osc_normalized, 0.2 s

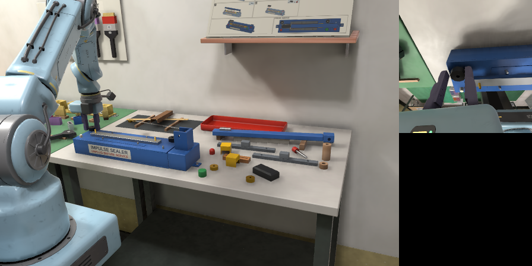R 582 289 68, 0 1 -100, 15 -99 -1, 32. Base. Camera -286 -529 454, 84 41 -35, 42 -90 -5

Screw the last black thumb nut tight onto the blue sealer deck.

[-0.008, 0.003, 0.001, 0.000, 0.000, -0.084, 0.47, 0.000, 0.000, 0.000]
